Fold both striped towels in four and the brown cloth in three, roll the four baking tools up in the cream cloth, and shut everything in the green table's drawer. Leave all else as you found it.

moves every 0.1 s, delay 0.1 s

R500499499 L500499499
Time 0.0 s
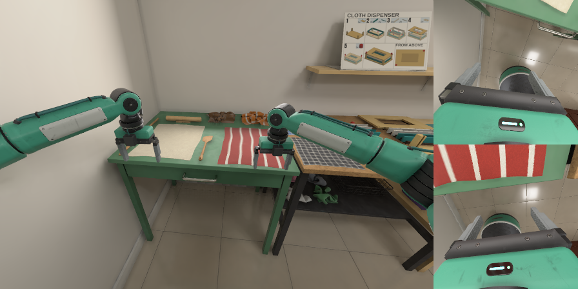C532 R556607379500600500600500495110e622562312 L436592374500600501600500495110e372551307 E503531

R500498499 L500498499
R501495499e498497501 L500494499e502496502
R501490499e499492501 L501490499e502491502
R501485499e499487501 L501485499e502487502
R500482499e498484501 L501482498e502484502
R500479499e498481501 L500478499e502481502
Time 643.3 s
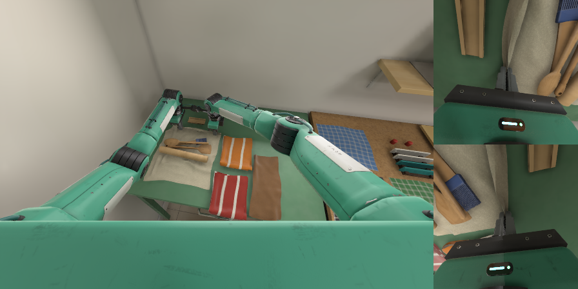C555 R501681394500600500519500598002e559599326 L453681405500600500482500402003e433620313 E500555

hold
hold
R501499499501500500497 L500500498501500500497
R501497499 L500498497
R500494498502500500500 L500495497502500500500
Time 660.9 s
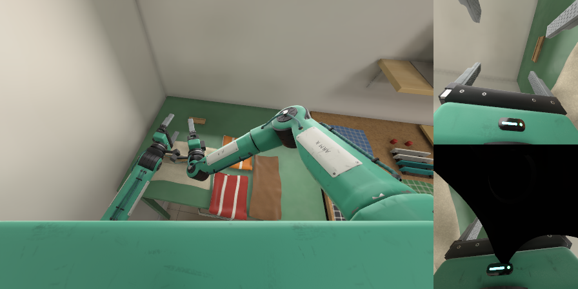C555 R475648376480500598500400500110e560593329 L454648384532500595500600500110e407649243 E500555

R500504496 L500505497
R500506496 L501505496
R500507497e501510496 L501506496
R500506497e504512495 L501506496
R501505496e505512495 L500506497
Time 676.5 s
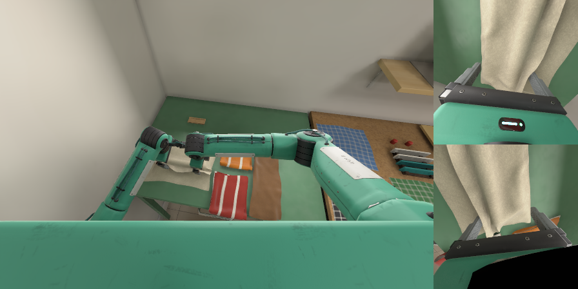C555 R485672345500596526519474595109e577608321 L448671354500596527481526405110e409648260 E500555

R498498490 L499498490
R499499492 L499499493
R500500495 L499499495
R500499497 L500499497
hold
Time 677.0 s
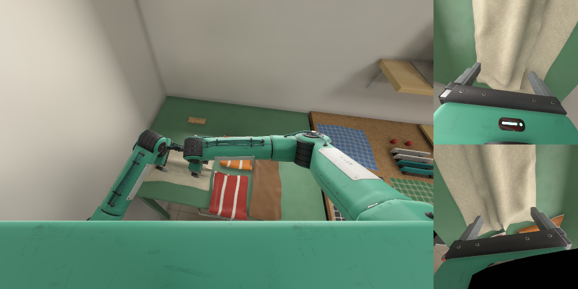C555 R484671342500596527519474595109e577609320 L447671350500596527480526405110e407648257 E500555

R501499499
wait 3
R501500499501500500500 L501500499
R501501499502501500500 L501501498501500500500
R500503498503501500500 L501503498503500500500
R500504498503500500500 L501504498504500500500
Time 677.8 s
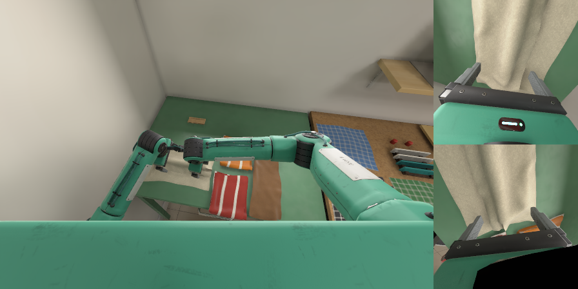C555 R484672342500596528519473594109e577609320 L448671350500596527480526406110e407648256 E500555

R500504498504500500500 L501504499504500499500
R501504498504500499500 L501505499504500499500
R501503498503500499500 L500504498
R501502499502501500500 L501502498502500500500e503503495
hold
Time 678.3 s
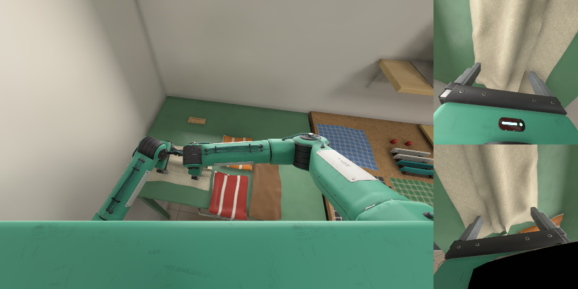C555 R484674341501594533519467592109e576611319 L448674349501594533481532407110e406648252 E500555

hold
L500499500
hold
R501500500
R501500501 L501499501
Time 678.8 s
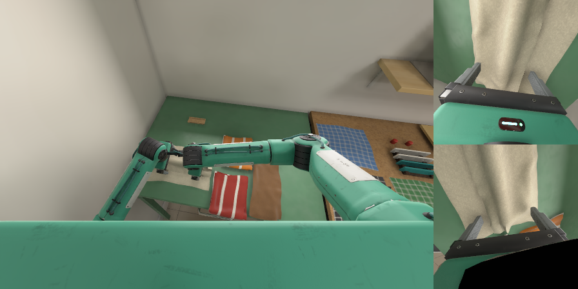C555 R484674341501594534520466592109e576611319 L448674349501594534481533408110e407649251 E500555

R501499503 L501499503
R501499504 L502499503
R502499504 L502499503
R502499504 L502499504
R502499504 L501498504501500500500
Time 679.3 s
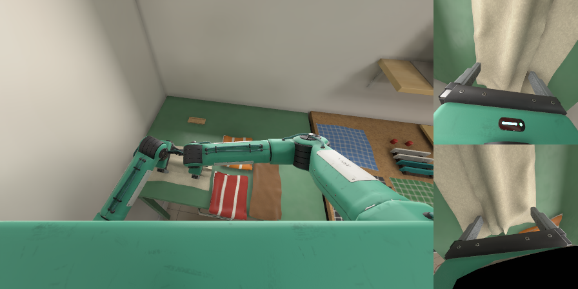C555 R484675343501594534520466592109e576611319 L448674351501594534481533408110e407649252 E500555

R501499504 L501498503
R501499504 L501499503
R501499503501499499500 L502499504
R502499503 L501499504
R501499504500500500500 L501499503
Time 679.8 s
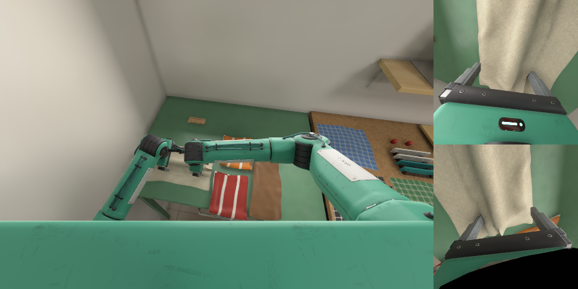C555 R485675346501594534519466592109e576610320 L448674354501594534481534408110e408648254 E500555

R501499504 L502499503
R502499504 L502499504
R502499504e500495503 L501499504
R502499504 L501499503
R501499503 L502499503
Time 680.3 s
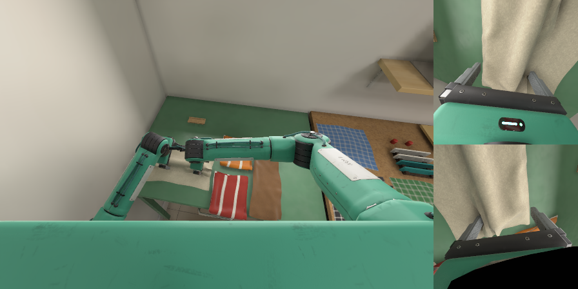C555 R485675348501594534519466592109e576608321 L449674356501594534481534408110e409648256 E500555

R501499503 L502499503
R501499504 L502499504
R502499504 L501499504
R502499504 L501499503
R502499504 L501499503
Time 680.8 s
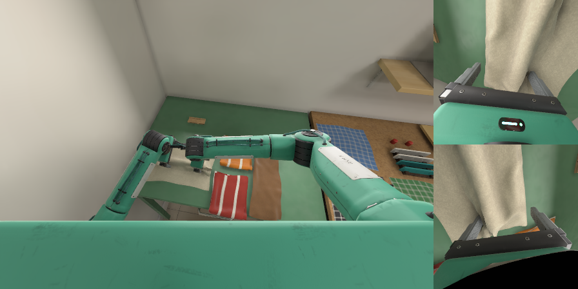C555 R486675350501594534519466592109e577608321 L449674358501594534481534408110e409648258 E500555

R501499504 L502499504
R501499504 L502499504
R501499504 L501499503
R502499503 L501499503
R502499503 L501499504
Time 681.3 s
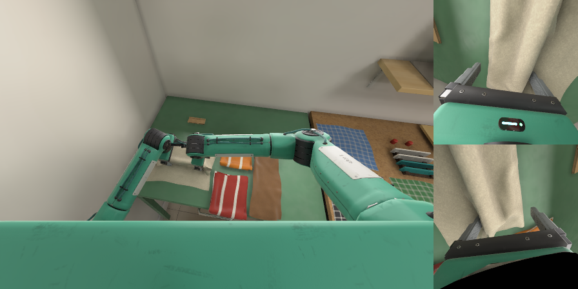C555 R486675353501594534519466592109e577608321 L450674361501594534481534408110e410648260 E500555

R502499504 L501499504
R501499504 L501498504
R501499504 L502498504
R501499504 L502499503
L501499502
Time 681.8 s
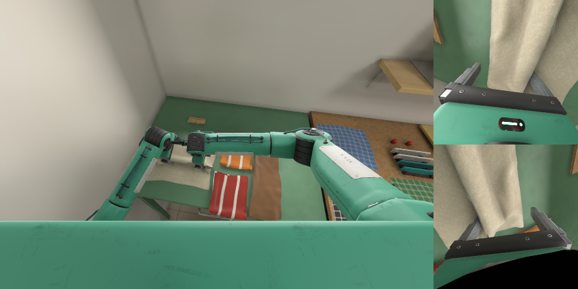C555 R487675355501594534519466592109e577607322 L450674363501594534481534408110e411647262 E500555

R501499500
hold
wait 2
R501499500
R501499501501499499500 L501499501
R502499502 L501499502
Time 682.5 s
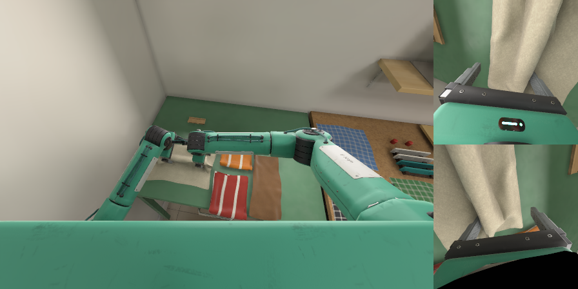C555 R487675356502594534519466592109e577607322 L450674364501594534481534408110e411647263 E500555

R502499502500500500500 L501499502501500499500
R502499502 L501499502
R501499502 L501499502
R501499503 L501499502
R501499503 L501499502
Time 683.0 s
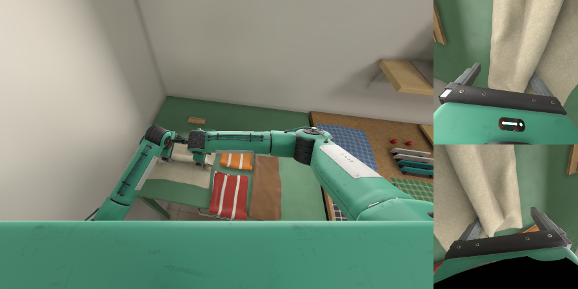C555 R487675358502594535519466592109e577607322 L450674365502594535481535408110e411647264 E500555

hold
R501499500 L501499500
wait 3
R501498497 L501497497
R500495494 L500495495
R499492491 L499491492499500501500
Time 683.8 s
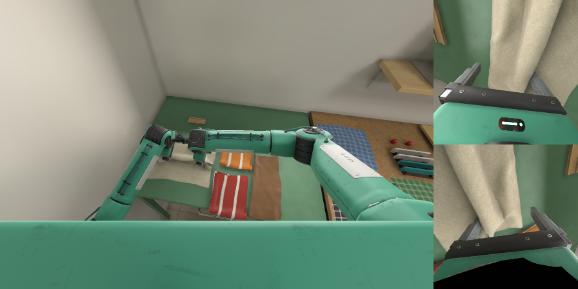C555 R488674358502594535519466592109e577606322 L451674365502594535481535408110e411647264 E500555

R498489490499500501500 L499488491498500501500
R499485491497500500500 L498484491497500500500e501499503
R499482492496500500500 L497482492497500500500
R499482494497500500500 L497483494497500500500
R500485496497500500500 L497485496497499500500
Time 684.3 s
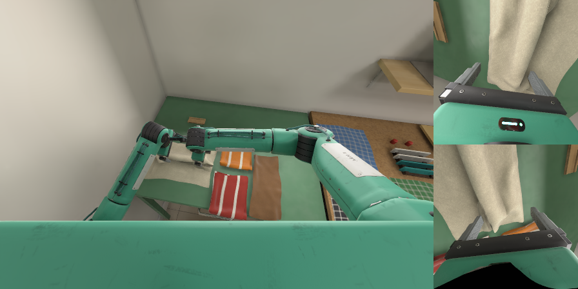C555 R486667354501595531519469593109e578604323 L449667361502595531481531407110e410647265 E500555

R500488498 L497488498497499500500
R501491499498500500500 L498491499498500500500
R501495499
L500497499
hold
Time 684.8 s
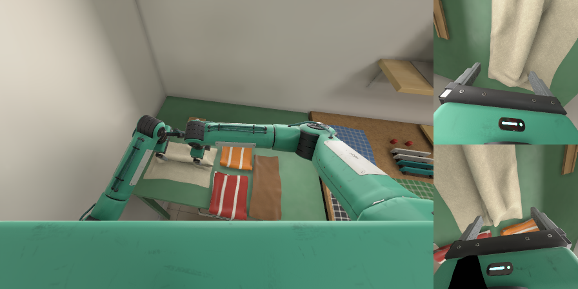C555 R487663353502596528519472594109e578603324 L448662361502596528482528406110e410646267 E500555

hold
hold
hold
hold
B499500500
L501499499 B491502500
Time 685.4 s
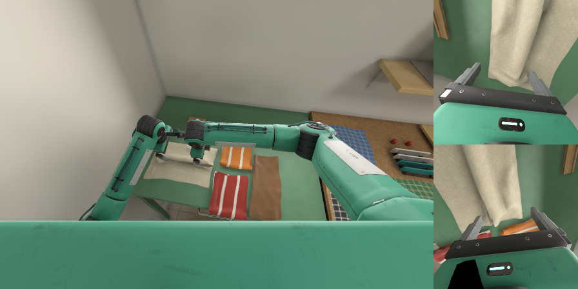C555 R486663353502596528519472594109e578603324 L448662360502596528482528406110e410646267 E500555

B476504500
B461507499
B455508499
R500497496 B457508500
B469506500
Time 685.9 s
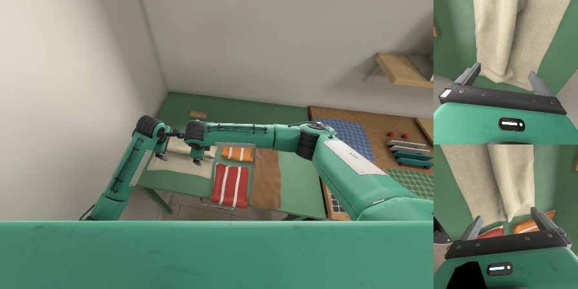C555 R486663353501596528519472594109e578603324 L448662360501596528482528406110e410646267 E500555

B485503500
hold
R502501503500500500500
hold
hold
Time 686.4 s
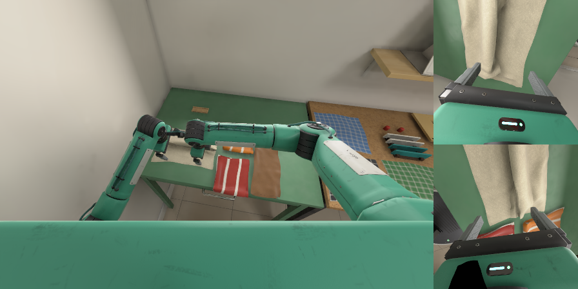C555 R487664354502596528519473594109e577603323 L448663361501596527482527406110e410646267 E500555

hold
hold
hold
hold
hold
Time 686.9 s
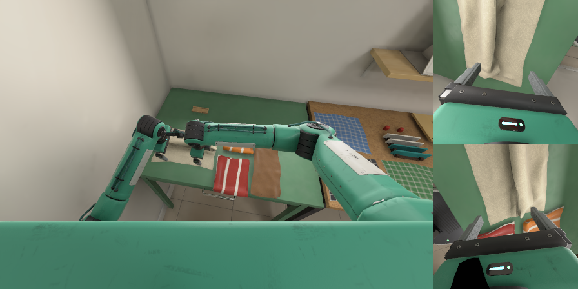C555 R487663353502596528519472594109e578603324 L448662360502596528482528406110e410646267 E500555

hold
R500501498499500500460 L500501499499500500460
R500504498497500500460 L500504499497500500460
R499507498495500500460 L499507499496500500460
R499509498495500500461 L499509499494500500470
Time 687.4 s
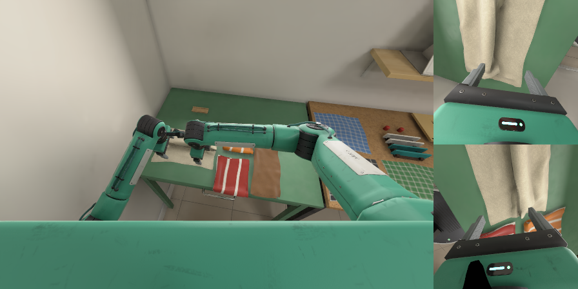C555 R486664353502597526519474595089e577603324 L448663361502597526482526405080e410646268 E500555

R499512497494500501500 L499511499493500500500
R499513497493500501500 L499513499493500500500
R500514498493500500500 L500514499493500501500
R499514498493500500500 L500514499493500501500
R500514498493500500500 L500514499494500500500
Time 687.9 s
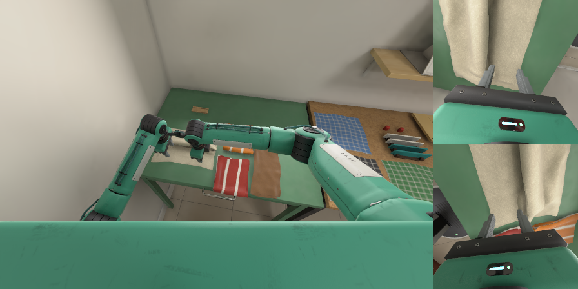C555 R485671352502599514519486597050e575606322 L447670361501599514482514403050e412645271 E500555

R500514498494499501500 L500514498495500500500
R501513499 L501512498496500500500
R501510499498500500500 L501509499
R501507499 L501507499499500500500
R500505499499500500500 L500505499499500501500
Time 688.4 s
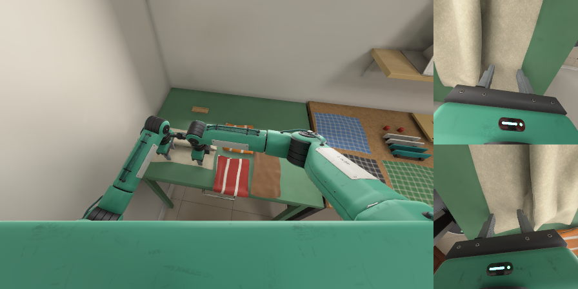C555 R485678352501600505518495598050e572610320 L447678360501600505482506402050e413645272 E500555

hold
R501500499 L501500500
hold
hold
hold
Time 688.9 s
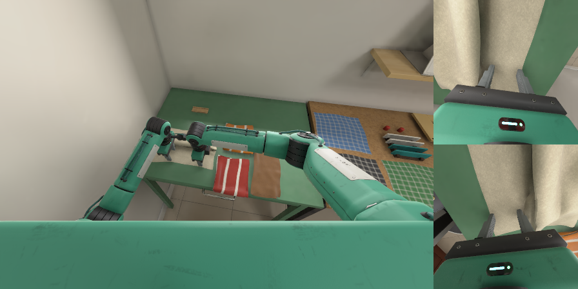C555 R485680352501600504518495598050e572610320 L447679360500600504481504402050e413645273 E500555

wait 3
L500499499
R501500500 L500500499
hold
R500501499 L501501499
hold
L501501499
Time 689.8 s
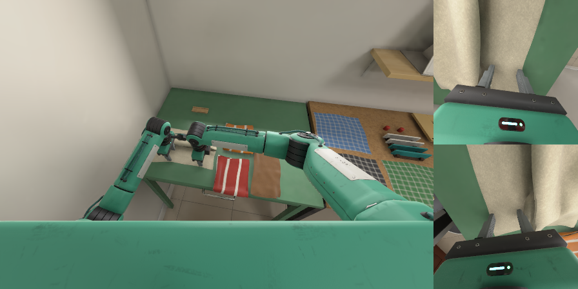C555 R485680352501600504518495598050e572610320 L447680360500600505481505402050e413645273 E500555

R501500499
R501501499 L500500499
hold
hold
hold
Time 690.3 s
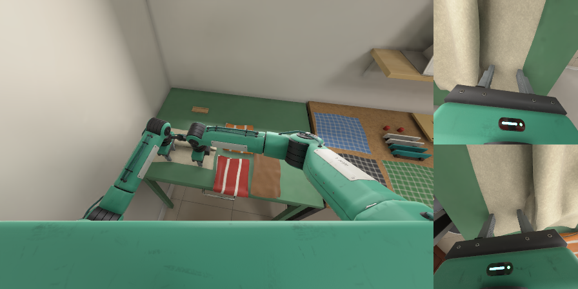C555 R485681352501600504518495598050e572610320 L447680360500600505481505402050e413645273 E500555

hold
hold
hold
hold
L501500499
hold
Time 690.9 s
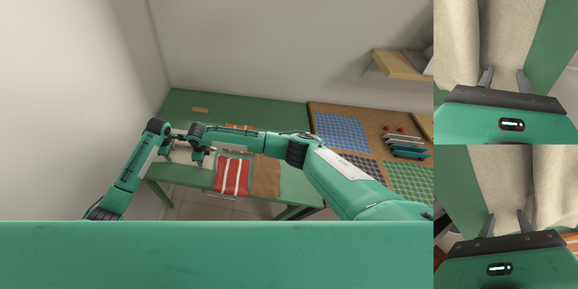C555 R485681352501600504518496598049e572610320 L447680360500600504481504402050e413645273 E500555

hold
hold
R501500499
hold
L501501499
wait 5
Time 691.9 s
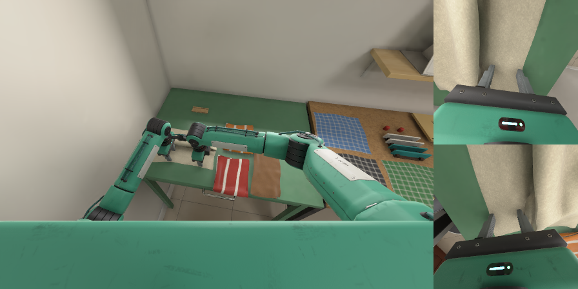C555 R485681352501600504518496598049e572610320 L447680361500600504481504402050e413645273 E500555

R501500500500500500526 L501500499500500500522
hold
hold
hold
hold
R500500498
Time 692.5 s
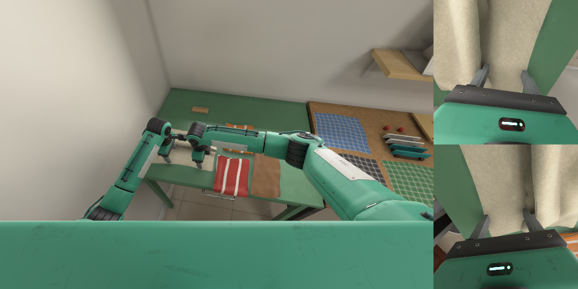C555 R485681352501600504518496598075e572610320 L447680360500600504481504402072e413645273 E500555

hold
hold
hold
hold
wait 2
R500500499501500500517 L500500499501499500516
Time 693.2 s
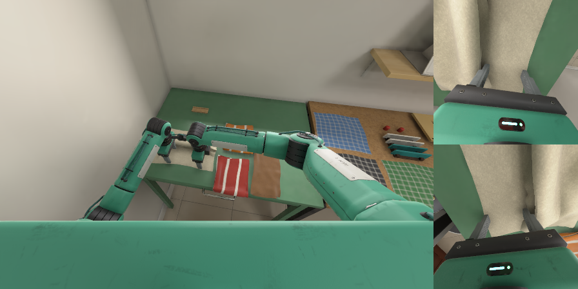C555 R485681352501600504518496598075e572610320 L447680360500600504481504402072e413645273 E500555

hold
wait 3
R501500499
hold
hold
R501500499500500500500
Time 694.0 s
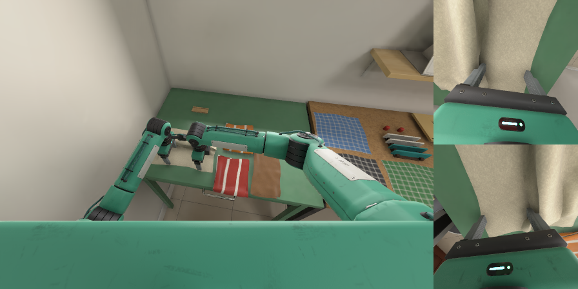C555 R485680352501600504518495598092e572610320 L447680360500600504482504402088e413645273 E500555

hold
hold
R500500499501500500512 L500500499500500500514
hold
hold
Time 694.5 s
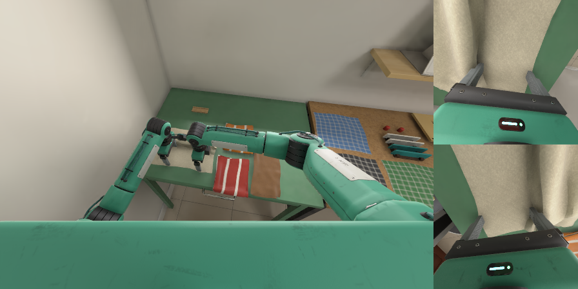C555 R485680352501600504518495598104e572610320 L447680361500600504482504402102e413645273 E500555

R501500499500500500500
hold
L501501499
hold
L501500499
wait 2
R500498498 L500498498
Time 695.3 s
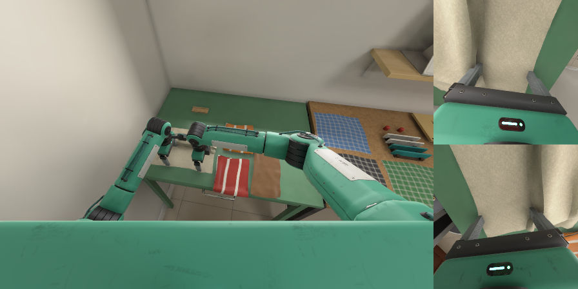C555 R485680352501600504519496598104e572610320 L447680360500600504482504402102e414645273 E500555

R500495497 L500495497
R500493496 L500493496
R500493496 L500493496
hold
hold
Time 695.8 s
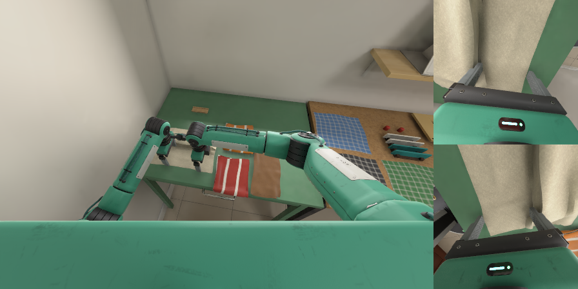C555 R485678351501600504518496598104e573610320 L447678359500600504482504402102e413645272 E500555

L501499499
hold
hold
hold
R501498498500500500460 L499498498500501500460
R501497497500500500460 L498497497500501500460
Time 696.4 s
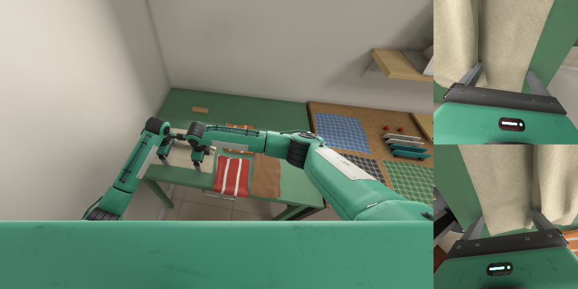C555 R485678351501600504518496598101e573610320 L446678359500600504482504402092e412645272 E500555

R502497496500500500460 L496497495500500500460
R503497494500500500460 L494497494500500500464
R504497493499500501473 L492497493
R504497492 L490496492499500500500
R504497491499500500500 L490496493
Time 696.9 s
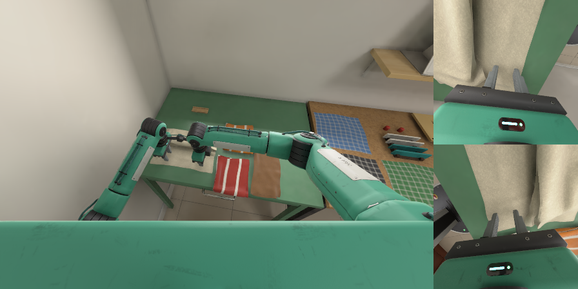C555 R486677349500600503519497598034e575610320 L443677356500600504481504402034e410645270 E500555

R504498490 L489497493499500500500
R504499490499500500500 L489499493
R505499490 L489499493499500500500
R505499489499500500500 L489499493499500500500
R504500489 L489499494
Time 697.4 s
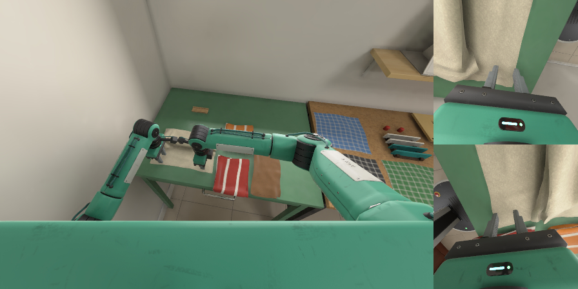C555 R488676344500600502518498598034e578611319 L437676353501600502481502402034e406644267 E500555

R504501489499500500500 L488500495499500500500
R505502490 L489502496
R504504493499500501500 L493504497
R502506496 L497506497
R501505498 L499506498
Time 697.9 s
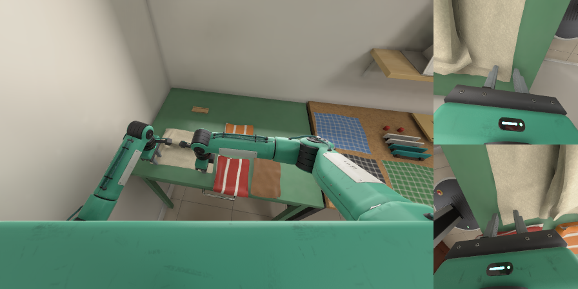C555 R490678339500600500519500598034e580613318 L432678351501600501481501402034e402643265 E500555

R501504499 L500504499
hold
hold
hold
hold
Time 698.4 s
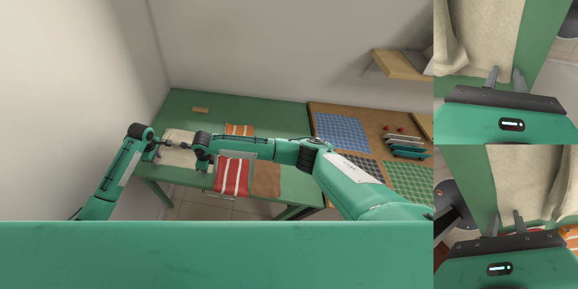C555 R490680339500600500519500598034e580613317 L432679351501600501481501402034e402644264 E500555

hold
R500500499
L501500499
R501501499 L501501499
R501501499 L501502499
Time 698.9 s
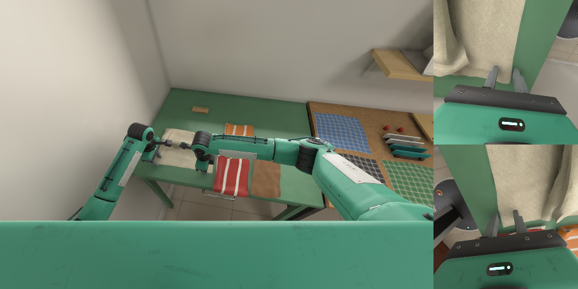C555 R490680339500600500519500598034e580614317 L432680351501600501481501402034e402644264 E500555

R501502499
L500501499
R501501499 L500501499
hold
L501500499
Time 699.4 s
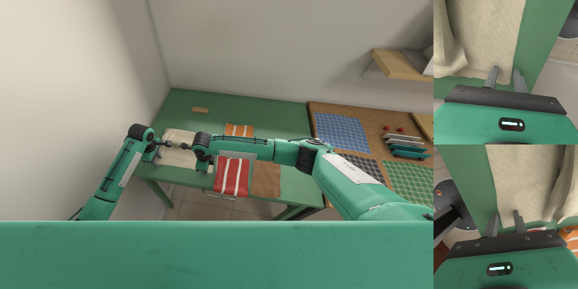C555 R490681339500600500518500598034e580614317 L432681351501600501481501402034e402644264 E500555

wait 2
R500500499
R500501499
L501501499
R501501499
hold
L501501499499500500500
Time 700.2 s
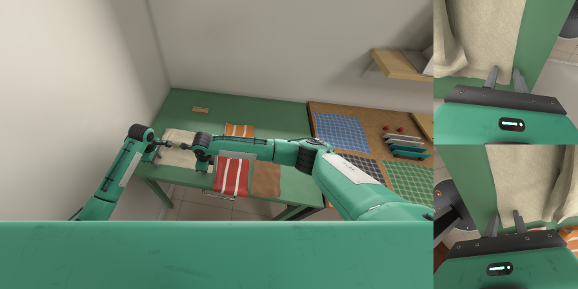C555 R490681340500600501519499598034e580614317 L432681352501600501481501402034e402644264 E500555

hold
hold
R501501499499500500497 L501501500500500500497
R501501500
R501501501500500500497 L501501501499500500497
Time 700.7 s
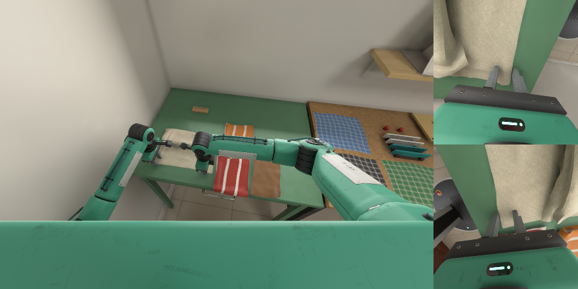C555 R490681340500600500518500598030e580614317 L432681352501600501482501402031e402644264 E500555

L501501501
R501501501500500500497 L501501501500500500497
R501501502 L501501501
R501501502500500500497 L501501501500500500497
R502501502 L501501501
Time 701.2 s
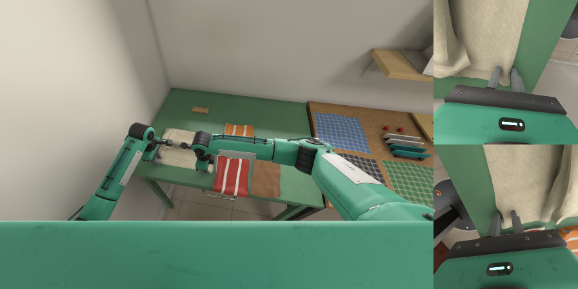C555 R490681341500600501518499598021e580614317 L432681353501600501482501402022e402644265 E500555

R502501502500500500497 L501501501499501500497
L502501501
R501501501499500500497 L502501501500500500497
R501501502 L501501501
R501501502500500500497 L501501501500500500497
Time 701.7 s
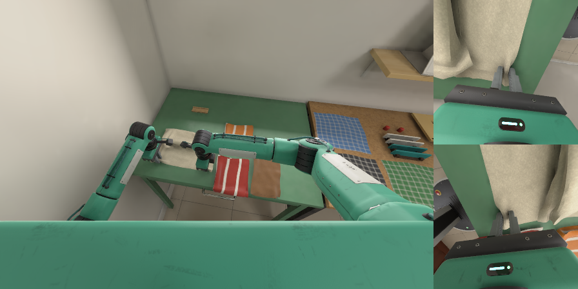C555 R490681341500600500518500598015e580614317 L432681354501600501481501402015e403643266 E500555

R501501502 L501501502
R501501501500500500497 L501501501500500500497
hold
R501501500500500500497 L501501499500500500497
hold
